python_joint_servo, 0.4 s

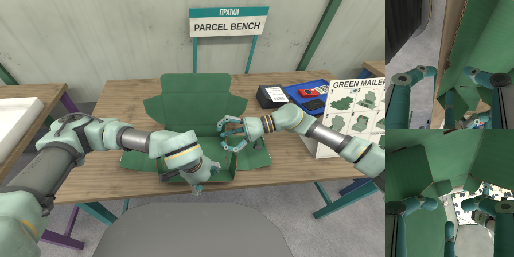R joints 54 49 -67 94 -68 59 46, 496 -101 108, 2 91 -42, -69 32 65, 44, tips 0 -32 135, 26 14 133, -26 14 133. L joints 70 17 -88 129 -159 110 119, 359 -32 68, 20 -23 -95, 70 71 -3, 55, tips 0 36 147, 31 -18 146, -31 -17 146. Torso joints 357. Base. Head 0 48. Camera 104 -2 590, 67 0 -75, 0 -100 0
right.servo_j([0.950, 0.855, -1.174, 1.636, -1.185, 1.023, 0.809])
right.gripper.move(0.044)
right.move_thumb(0.000, -0.032, 0.135)
right.move_index(0.026, 0.014, 0.133)
right.move_middle(-0.026, 0.014, 0.133)
left.servo_j([1.219, 0.292, -1.532, 2.251, -2.772, 1.916, 2.079])
left.gripper.move(0.055)
left.move_thumb(0.000, 0.036, 0.147)
left.move_index(0.031, -0.018, 0.146)
left.move_middle(-0.031, -0.017, 0.146)
torso.move(0.357)
base.move(0.000, 0.000, 0.000)
head.move(0.000, 0.838)

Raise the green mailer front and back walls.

right.servo_j([0.945, 0.852, -1.174, 1.631, -1.179, 1.027, 0.808])
right.gripper.move(0.045)
left.servo_j([1.206, 0.304, -1.607, 2.191, -2.781, 1.785, 2.156])
left.move_index(0.031, -0.018, 0.147)
